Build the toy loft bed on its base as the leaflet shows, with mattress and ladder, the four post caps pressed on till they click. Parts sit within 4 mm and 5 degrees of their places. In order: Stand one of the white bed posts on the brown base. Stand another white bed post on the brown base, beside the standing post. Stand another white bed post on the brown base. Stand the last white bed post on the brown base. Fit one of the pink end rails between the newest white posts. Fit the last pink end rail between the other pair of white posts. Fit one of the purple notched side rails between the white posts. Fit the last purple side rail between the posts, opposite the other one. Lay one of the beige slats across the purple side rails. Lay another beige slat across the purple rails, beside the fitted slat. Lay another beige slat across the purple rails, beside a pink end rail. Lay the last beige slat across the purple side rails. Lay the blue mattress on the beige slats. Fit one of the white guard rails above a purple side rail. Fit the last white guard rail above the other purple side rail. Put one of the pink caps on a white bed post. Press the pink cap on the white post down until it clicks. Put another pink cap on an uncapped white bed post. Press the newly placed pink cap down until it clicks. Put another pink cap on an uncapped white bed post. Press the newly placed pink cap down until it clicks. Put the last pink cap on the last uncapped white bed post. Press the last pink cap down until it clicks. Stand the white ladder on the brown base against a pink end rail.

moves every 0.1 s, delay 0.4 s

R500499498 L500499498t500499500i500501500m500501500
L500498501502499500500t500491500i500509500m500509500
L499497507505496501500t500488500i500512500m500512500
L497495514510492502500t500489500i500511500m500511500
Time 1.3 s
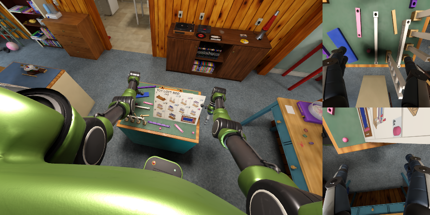C561 R593713352500600500530500595126t500425646i512574647m488574647e574627291 L443713391500600500470500405126t500575645i512426647m488426647e448628325

L495494521514489502500t500489500i500511500m500511500
L493491526519486501500t500489500i500511500m500511500
L491488528523483500500t500489500i500511500m500511500
L489485524525482498500t500489500i500511500m500511500
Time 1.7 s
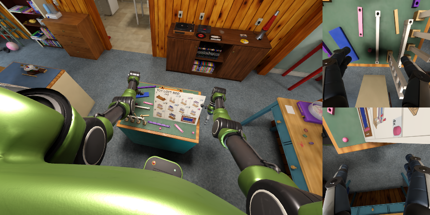C561 R593713352500600500530500595126t500425646i512574647m488574647e574627291 L442713392500600503473503404112t500565646i512436647m488436647e448628325

L487481517526482496500t500489500i500511500m500511500
L485477507525484493500t500489500i500511500m500511500
L485474497523486491500t500489500i500511500m500511500
L483470484521488489500t500489500i500512500m500512500
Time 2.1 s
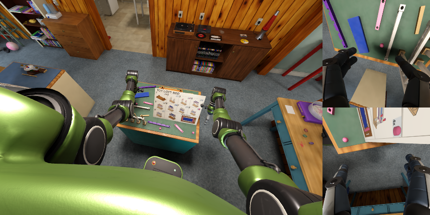C561 R593713352500600500530500595126t500425646i512574647m488574647e574627291 L440710402496597524489524404086t500552646i512449647m488449647e447632321

L482467472518490488500t500488500i500512500m500512500
L481464461516492486500t500498500i500501500m500501500
L480463453515494485500t500491498i500507499m500507499
L479466446514494483500t500495500i500505500m500505500
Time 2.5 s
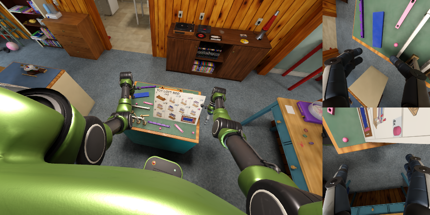C561 R593713352500600500530500595126t500425646i512574647m488574647e574627291 L435702405496587550509550414059t500539646i512462647m488462647e445641308

L478470443513492481500t500492498i500507499m500507499
L477477442513490479500t500483495i500513497m500513497
L476484442513487477500t500495499i500504499m500504499
L476495445513485474500t500505502i500498501m500498501
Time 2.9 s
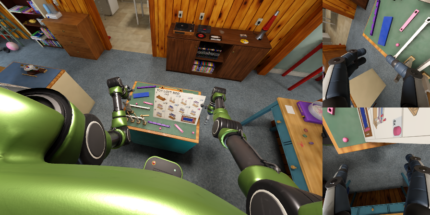C561 R593713352500600500530500595126t500425646i512574647m488574647e574626291 L429690393504576565527562426041t500529645i512471647m488471647e443649289

L476505448513483472500
L477517451512481469500
L477527452512480466500
L479536454511481465500
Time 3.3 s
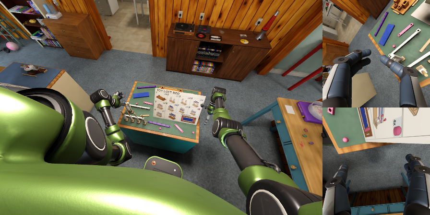C561 R593713352500600500530500595126t500425646i512574647m488574647e574626292 L421683374512563577551563441021t500518643i512480645m488480645e445653270

L482542456510483466500
L488547459508486470500
L495551462505490474500
L502554468503494479500
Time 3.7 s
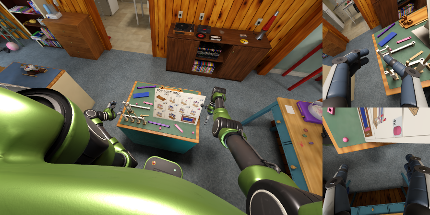C561 R593713353500600500530500595126t500425646i512574647m488574647e574626292 L413688358515546587581544463034t500526646i512475647m488475647e452654258

L506555475502497483500
L508548487501498487500
L508537499500499491500
L506522506
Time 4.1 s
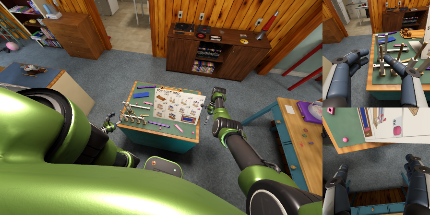C561 R593713353500600500530500595126t500425646i512574647m488574647e574626292 L409702346514534593596518478034t500526646i512475647m488475647e456654258

L504511505
hold
hold
L500499499
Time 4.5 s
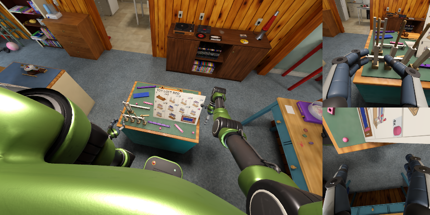C561 R593713353500600500530500595126t500425646i512574647m488574647e574626292 L412719341517529594598501482034t500526646i512475647m488475647e449654261

hold
hold
hold
hold
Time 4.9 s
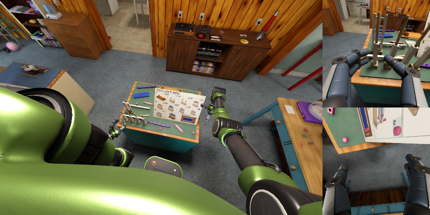C561 R593713353500600500530500595126t500425646i512574647m488574647e574626292 L412721342517529594598500482034t500526646i512475647m488475647e447654262

hold
L500499498
hold
hold
L500499499
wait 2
L502502510501501500500t500495500i500504500m500504500
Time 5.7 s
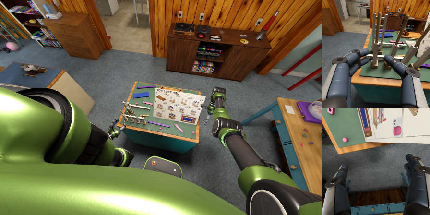C561 R593713353500600500530500595126t500425646i512574647m488574647e574626292 L412721342517529594598500482034t500526646i512475647m488475647e448654262

L503505521501502500500t500496499i500503499m500503499
L504507529t500497500i500503500m500503500
L505508530t500497499i500502499m500502499
L505508528t500494498i500504499m500504499
L505507523t500499500i500501500m500501500
L504504515t500497500i500503500m500503500
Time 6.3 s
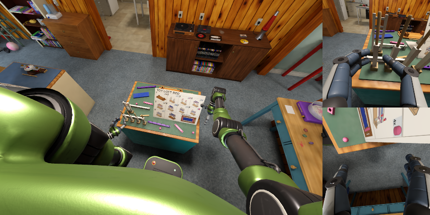C561 R593713353500600500530500595126t500425646i512574647m488574647e574626292 L413722347519529594598501480028t500523645i512478646m488478646e445654263

Lt500501501i500500501m500500501
L501500501500501500500t500502501i500499501m500499501
Lt500498501i500503501m500503501
L500499499t500496500i500505500m500505500
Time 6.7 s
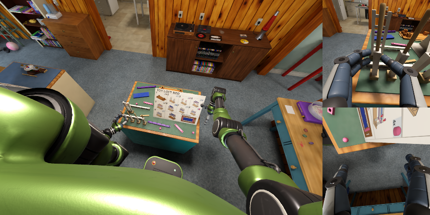C561 R593713352500600500530500595126t500425646i512574647m488574647e575626292 L415725356519529594598500480022t500519644i512480646m488480646e440653267

Lt500495500i500506500m500506500
Lt500495500i500506500m500506500
Lt500501500i500505500m500505500
Lt500498499i500502499m500502499
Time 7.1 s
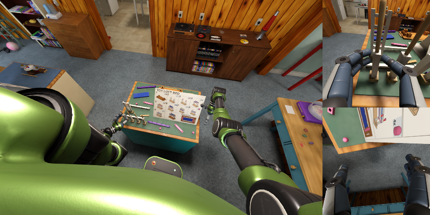C561 R593713353500600500530500595126t500425646i512574647m488574647e574626292 L415725357520529594598500479020t500519646i512482647m488482647e439653269

Lt500493497i500504498m500504498
Lt500489496i500505497m500506497
L500498499i500506497
L500491499i500507497m500507497
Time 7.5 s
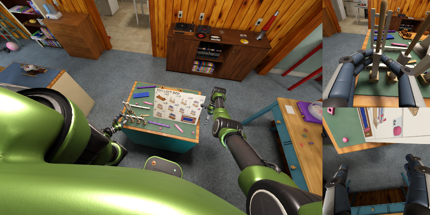C561 R593713353500600500530500595126t500425646i512574647m488574647e574626292 L415725357520529594598500479014t500517646i512486647m488486647e439653269

L500482499m500508497
L501474499
L501469499
L501470499
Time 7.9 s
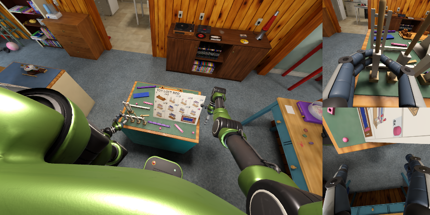C561 R593713353500600500530500595126t500425646i512574647m488574647e574626292 L415725357520529594598500479012t500515645i512486646m488486647e439653269

L500474499
L500483499
hold
hold
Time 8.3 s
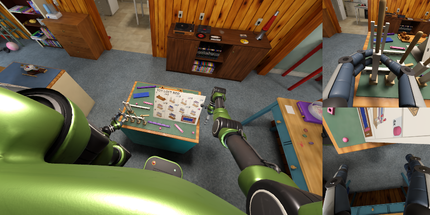C561 R593713353500600500530500595126t500425646i512574647m488574647e574626292 L415718357520529594598500479012t500515645i512486646m488486647e444654265

hold
hold
hold
hold
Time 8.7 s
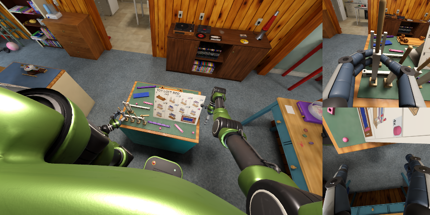C561 R593713353500600500530500595126t500425646i512574647m488574647e574626292 L415712357520529594598500479012t500515645i512486646m488486647e447654263

R505499500503502499500t500508500i500492500m500492500 L499487498
R510499503507505499500t500512500i500488500m500488500 L498474498499500499500
R518499505513509499500t500511500i500489500m500489500 L495457498498499497500
R524498507517512498500t500510499i500490499m500490499 L493445499497497495500
R531495506522517498500t500511500i500489500m500489500 L497437504497496495500
R534489506526521499500t500511500i500489500m500489500 L503434509498495496500
R535481501530525501500t500512500i500488500m500488500 L513435515500495497500
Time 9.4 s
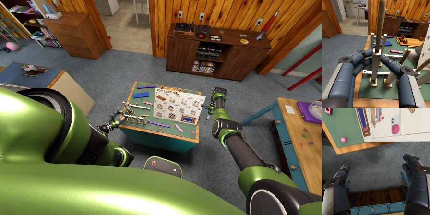C561 R594713353501600503532497595116t500432646i512566647m488566647e575628290 L415708357520529594598500479012t500515645i512486646m488486647e448654262

R534472496532527503500t500511500i500489500m500489500 L520437519502495499500
R529461487533529506500t500511500i500489500m500489500 L525439522504495501500
R524452480533529508500t500511500i500488500m500488500 L528441523505494502500
R518445473532528510500t500512500i500488500m500488500 L529442524505493503500
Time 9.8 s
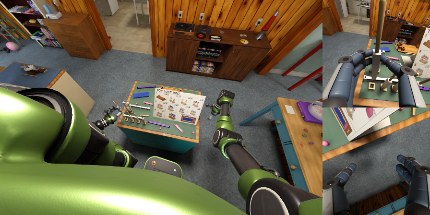C561 R604712357505597525548476585089t500446646i512553647m488553647e576636279 L413689359518532593598494483012t500515645i512486646m488486647e453654258

R514442469530527512500t500512500i500488500m500488500 L530442524506492503500
R510441466529525514500t500502500i500499500m500499500 L529441523506491502500
R508441464528524515500t500508498i500493499m500493499 L528441523507489502500
R506442462528522516500t500504500i500496500m500496500 L526441522508487502500
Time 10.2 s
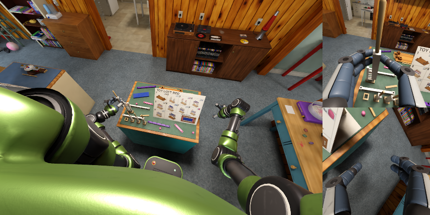C561 R614700355514582555572454551062t500460646i512539647m488539647e573647259 L420668366511530595599495490012t500515645i512486646m488486647e457653253

R504443461529521516500t500507499i500494499m500494499 L525440521509486501500
R503446460528519517500t500516496i500488497m500488497 L524440520510485501500
R502448461527517517500t500504499i500496499m500496499 L522442518511485500500
R501454465524514516500t500497501i500501501m500501501 L518451514511487500500
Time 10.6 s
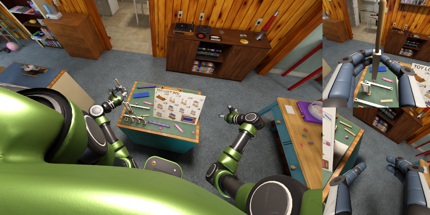C560 R619680345523563575589455510045t500469646i512531647m488531647e565653241 L430649375500525597600499500012t500515645i512486646m488486647e457653249

R500461469521511513500 L513463510509490500500
R500471476517508510500i500503501m500503501 L507477506506494500500
R499480482512505507500
R500489490507503505500
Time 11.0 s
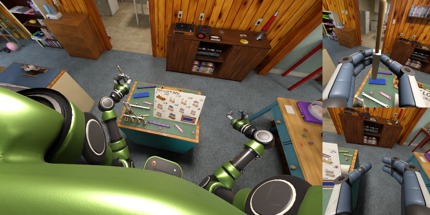C560 R620661332531542585594476477021t500482643i512520645m488520645e554654229 L438629383483515597598499517012t500515645i512486646m488486647e453653249

R500494495
Rt500499500
R499499498501500500500
hold
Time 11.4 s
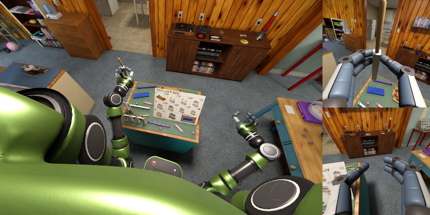C560 R621650323536529589593495464032t500475645i512524646m488524646e546653223 L441619386474508596596497526012t500515645i512486646m488486647e451653251

hold
hold
R500500499 L500499498
hold
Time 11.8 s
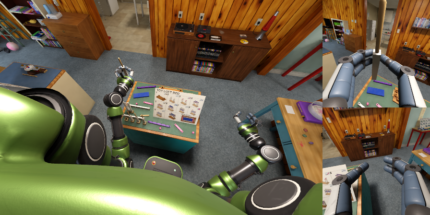C560 R621648322537527589593498463033t500474645i512525646m488525646e545653223 L441619386474507596596497526012t500515645i512486646m488486647e451653251

B499502498
B496507494
B493512490
B490517487
B487522483
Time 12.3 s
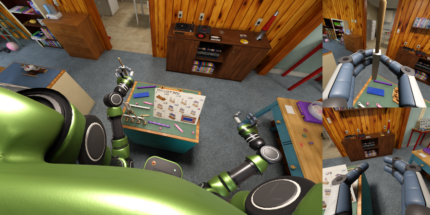C560 R621648322537527589593498463034t500474645i512525646m488525646e545653223 L441619385474507596596497526012t500515645i512486646m488486647e451653251

B485527478
L497500499 B483532474
B480536471
B478540468
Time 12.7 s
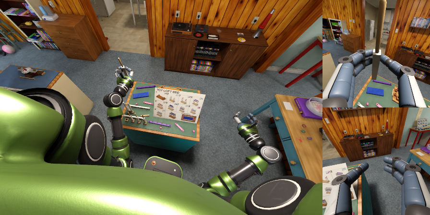C561 R620649322536527589593498463034t500474645i512525646m488525646e543653223 L441619385474507596596498526012t500515645i512486646m488486647e450653250

B476544465
B474548462
B472551459
B471554456
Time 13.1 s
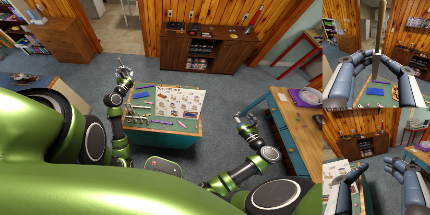C561 R620648322536527589593498463034t500474645i512525646m488525646e546653224 L441619385474507596596497526012t500515645i512486646m488486647e452653250

B469557454
B468560453
B467562451
B467564449
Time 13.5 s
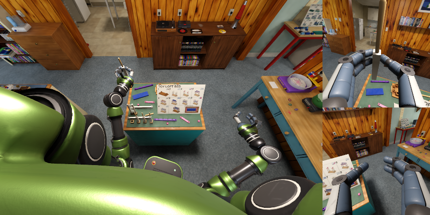C560 R620648322536527589593498463034t500474645i512525646m488525646e547653225 L441619385474507596596497526012t500515645i512486646m488486647e453653251

B466565448
B466566448
B465566448
B465566447
